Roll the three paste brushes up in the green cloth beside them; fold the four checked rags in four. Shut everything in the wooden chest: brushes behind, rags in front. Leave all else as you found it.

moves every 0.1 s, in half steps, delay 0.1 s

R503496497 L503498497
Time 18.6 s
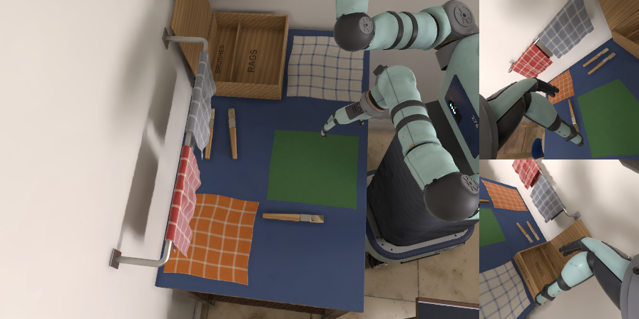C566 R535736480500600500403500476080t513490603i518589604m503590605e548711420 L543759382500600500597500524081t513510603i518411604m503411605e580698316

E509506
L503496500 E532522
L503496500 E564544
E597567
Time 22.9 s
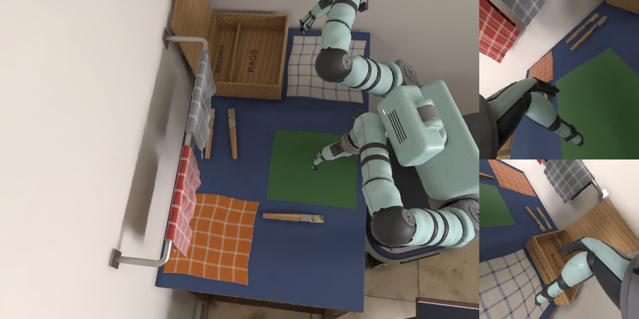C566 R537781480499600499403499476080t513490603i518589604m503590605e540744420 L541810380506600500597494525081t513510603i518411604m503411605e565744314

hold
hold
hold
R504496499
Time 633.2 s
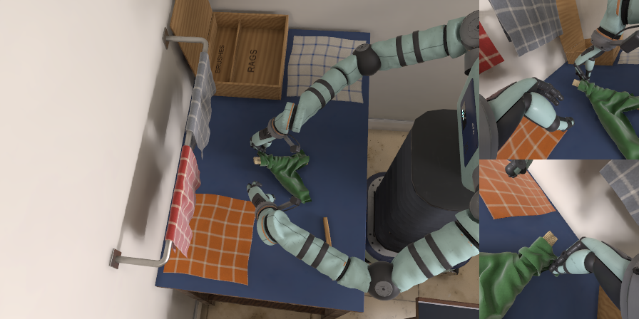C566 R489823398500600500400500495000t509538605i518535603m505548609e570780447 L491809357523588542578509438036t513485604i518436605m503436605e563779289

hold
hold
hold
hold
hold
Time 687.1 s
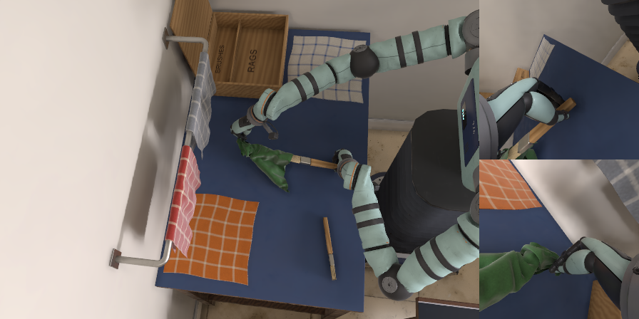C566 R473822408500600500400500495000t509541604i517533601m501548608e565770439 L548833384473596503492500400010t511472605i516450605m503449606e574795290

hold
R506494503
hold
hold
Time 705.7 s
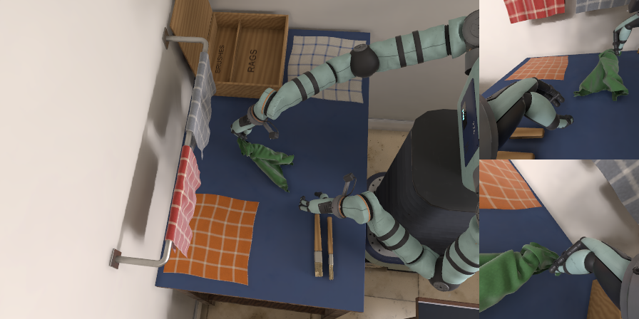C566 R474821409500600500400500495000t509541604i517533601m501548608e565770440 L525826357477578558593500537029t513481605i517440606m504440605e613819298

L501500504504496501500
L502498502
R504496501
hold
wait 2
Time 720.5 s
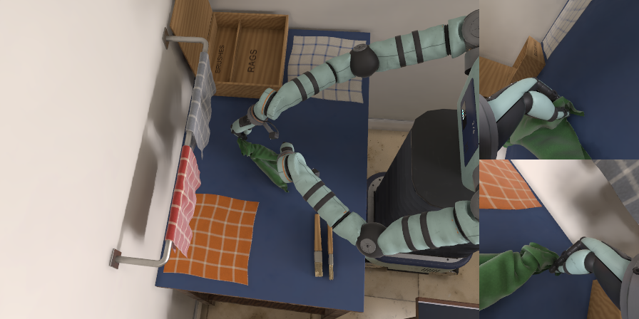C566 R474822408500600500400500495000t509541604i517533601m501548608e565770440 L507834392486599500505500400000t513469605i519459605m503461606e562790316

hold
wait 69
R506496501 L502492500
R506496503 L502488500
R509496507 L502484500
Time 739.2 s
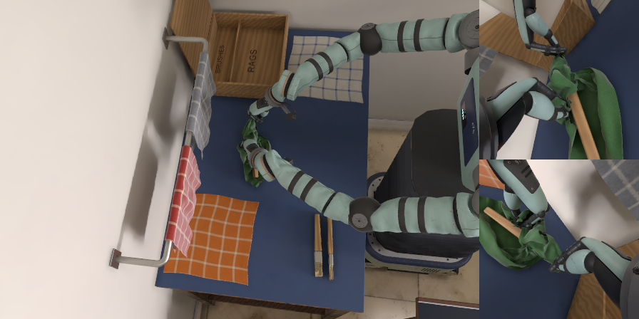C566 R487822424500600500400500495000t510547602i517535602m500548608e574779465 L476831396471596505541518411000t511468605i519461605m503460606e557781332

L498516502i498507497
L500514500
Lt503485495
hold
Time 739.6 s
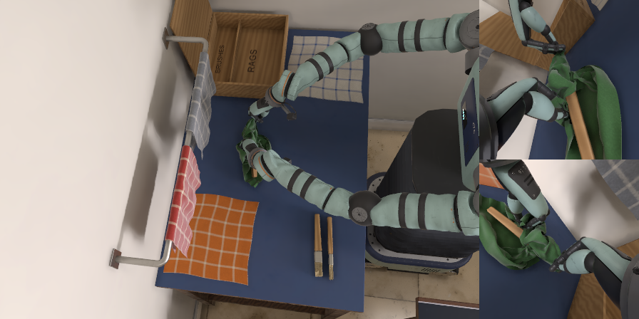C566 R487822424500600500400500495000t511548602i517535602m500548608e574779464 L475832397471596506541518411000t511469605i518462604m503461606e557780335

hold
hold
hold
hold
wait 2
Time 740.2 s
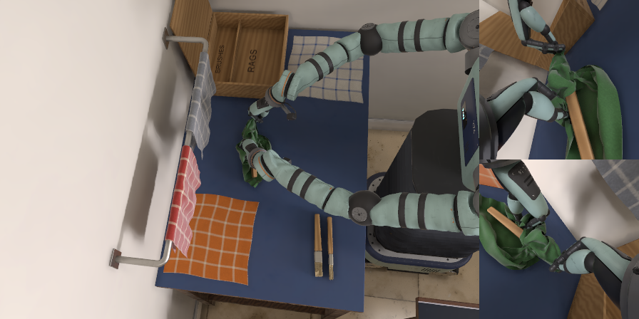C566 R487822424500600500400500495000t511548602i517535602m500548608e574779464 L475832397471596506541518411000t511469605i518462604m503461606e557780335

hold
hold
hold
hold
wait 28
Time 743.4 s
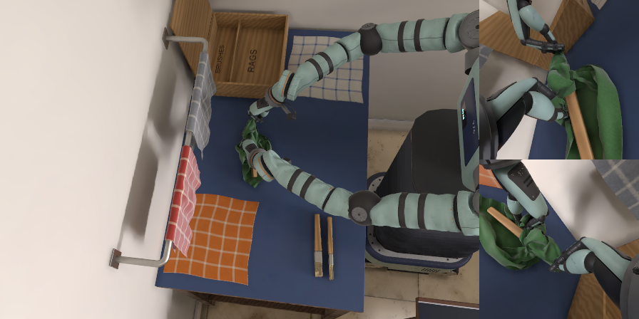C566 R487822424500600500400500495000t510548602i517535602m500548608e574779464 L475832396471596506541518411000t511469605i518462604m503461606e557780335

hold
hold
hold
hold
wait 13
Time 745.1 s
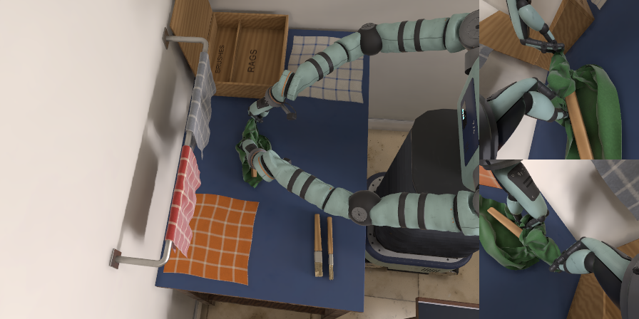C566 R487822424500600500400500495000t510548602i517535602m500548608e574779465 L475833396471596505541518411000t511469605i518462604m503461606e557780335

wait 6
L508498501
L510492503
L508490503
L508486503
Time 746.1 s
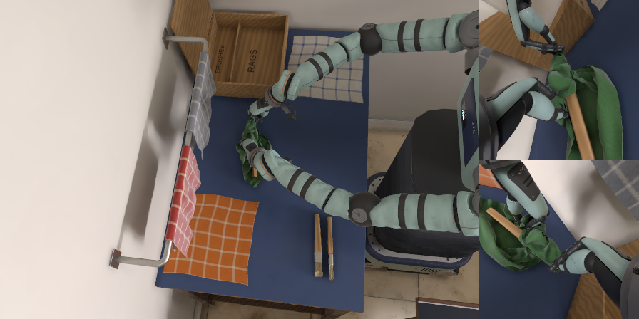C566 R487822424500600500400500495000t510548602i517535602m500548608e574779465 L476832397471596505541517411000t511469605i518461604m503461606e557781333

hold
hold
L504498499
hold
hold
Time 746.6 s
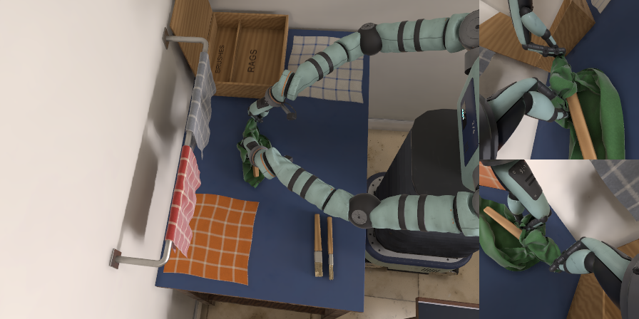C566 R487822423500600500400500495000t510548602i517535602m500548608e574779465 L476830397471596505541517411000t511469605i518461604m503461606e557781333

Lt503488496i499503498m501502498
Lt502499498i500492501m500492500
Lt502509499i501483501m500484500
Lt502512500i500482501m501483500
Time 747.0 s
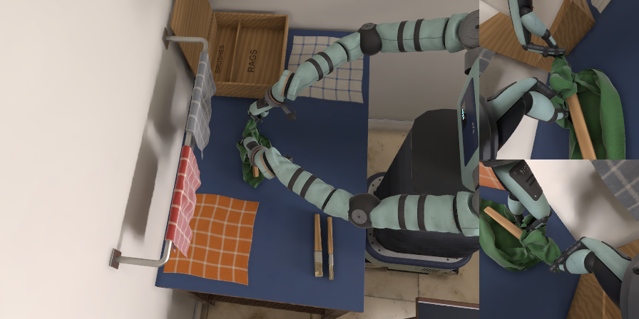C566 R487822423500600500400500495000t510547602i517535602m500548608e574779465 L476830397471596505541517411002t512470604i518456604m503454606e557781333

Lt501512500i499482500m501485499
Lt500506500i499490500m501493499
Lt500502500i499497500m500498500
Li500501500
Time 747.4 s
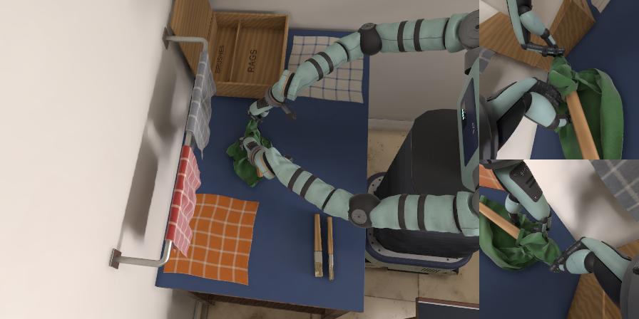C566 R487821423500600500400500495000t510547602i517535602m500548608e574779465 L476831397471596505542517411027t513480605i518441605m504441605e557781333

Li500502500
Lm500501500
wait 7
L506494497
hold
hold
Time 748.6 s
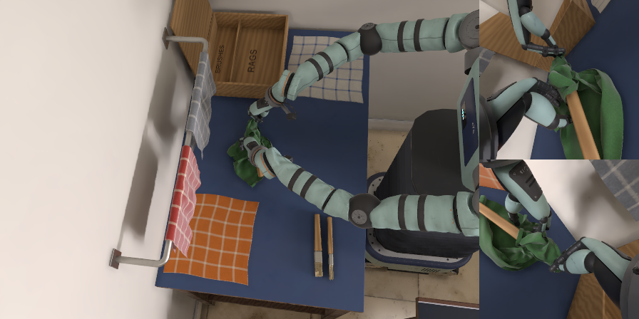C566 R487821423500600500400500495000t510547602i517535602m500548608e574779465 L476830397471596505542517411027t513480605i518441605m504441605e557781333

hold
L503492496t500503500i500496500m500496500
L503486496t500504500
L501480494
L501476492
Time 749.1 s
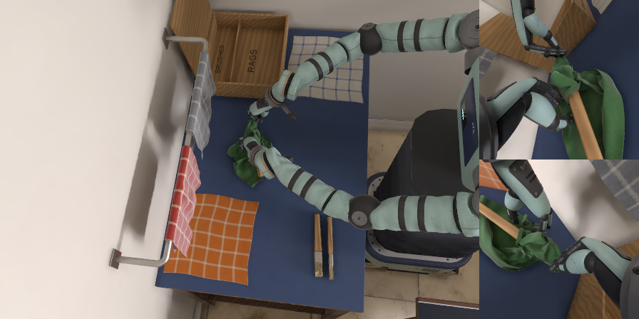C566 R487821423500600500400500495000t510547602i517535602m500548608e574779465 L476828396471596505542517411033t512483605i518438605m504438605e557781332

L501472492
L501470490
L501470490
L501472490
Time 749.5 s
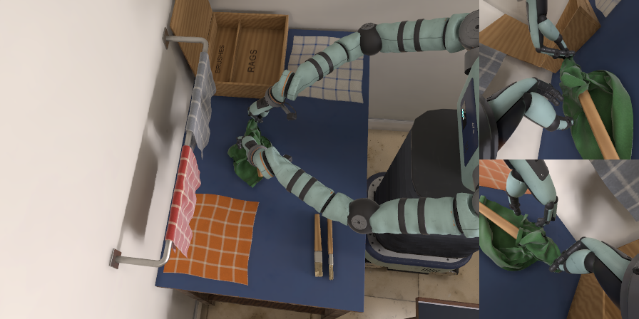C566 R487821423500600500400500495000t510547602i517535602m500548608e574779465 L475822395471596505542517411034t512484605i518437605m504437605e556780329

L503472490500496498500
L506472487501490496500
L512474482501482494500
L518476480501478492500
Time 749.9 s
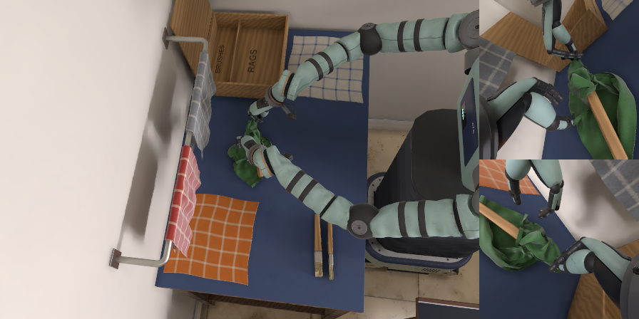C566 R487821423500600500400500495000t510547602i517535602m500548608e574779465 L476818392474596503549516414034t512484605i518437605m504437605e555780324

L522476479503476492500
L522476479503474490500
L520476479501472490500
L520478479501472490500
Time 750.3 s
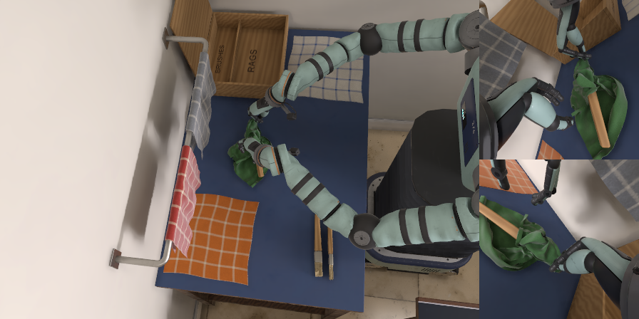C566 R487821423500600500400500495000t510547602i517535602m500548608e574779465 L481813387480598500566513426034t512484605i518437605m504437605e556782319

L522478479503474490500
L522480479501474490500
L520486483501472492500
L519490488503472494500
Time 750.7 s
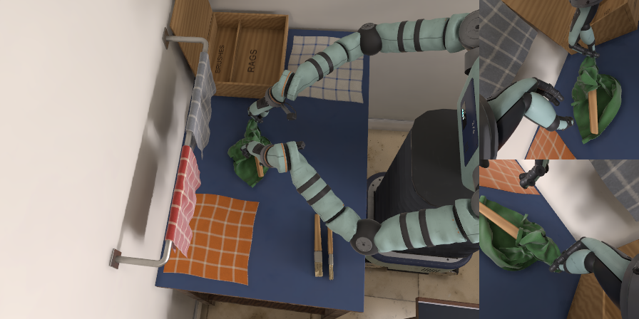C566 R487821423500600500400500495000t510547602i517535602m500548608e574779465 L485810383487599498581509442034t512484605i518437605m504437605e557783316

L519494490501472494500
L521500491501472496500
L521500491501472496500
L519500491501472496500
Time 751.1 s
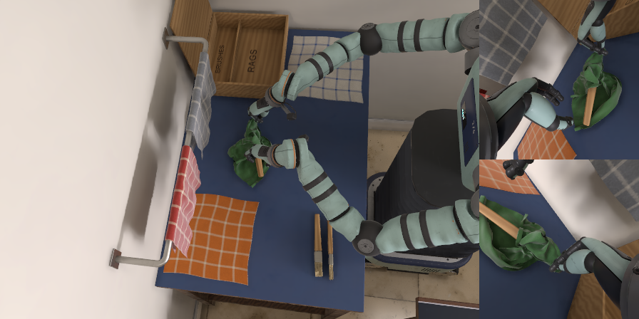C566 R487821423500600500400500495000t510547602i517535602m500548608e574779465 L489810381492600498592507461034t512484605i518437605m504437605e559786316

L519500491501472496500
L519500491501472496500
L519500491501472496500
L521500491501472496500
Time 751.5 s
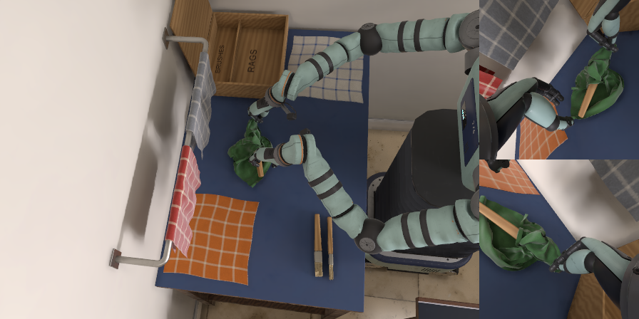C566 R487821423500600500400500495000t510547602i517535602m500548608e574779465 L493810379495600498598504482034t512484605i518437605m504437605e562790319

L521500489501470496500
L519500491501472496500
L519500491501474496500
L517500492502476498500
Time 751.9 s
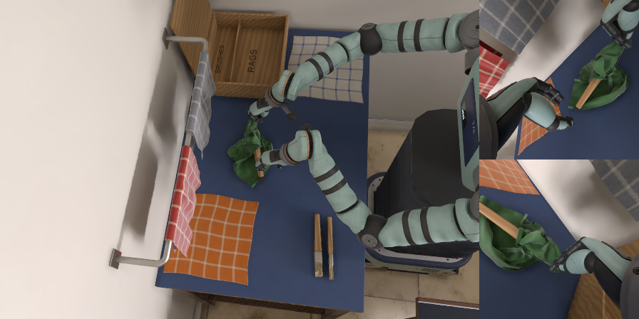C566 R487821423500600500400500495000t510547602i517535602m500548608e574779465 L497811377499600500600501504034t512484605i518437605m504437605e564794323

L513498494500482498500
L509498495500488498500
hold
hold
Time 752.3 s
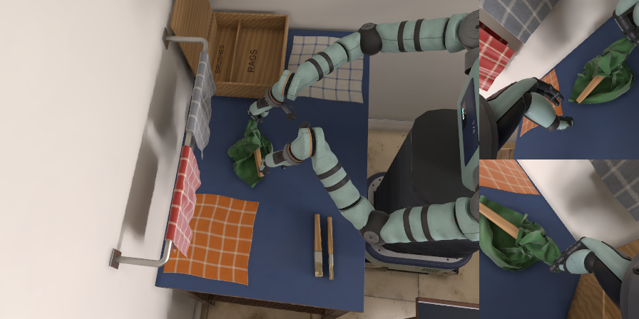C566 R487821423500600500400500495000t510547602i517535602m500548608e574779464 L499811376500600500599500514034t512484605i518437605m504437605e566795325

hold
hold
hold
L502498500
hold
hold
L502496500
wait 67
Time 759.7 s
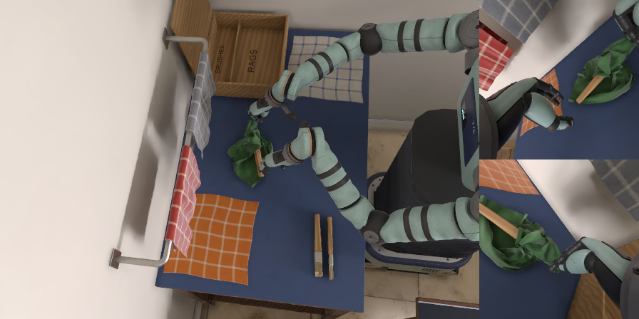C566 R487821423500600500400500495000t510547602i517535602m500548608e574779465 L499812376500600500599500513034t512484605i518437605m504437605e566795325

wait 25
L500500502501500504500
L499502506499500510500
L498506512500500516500
L496510519501500522500
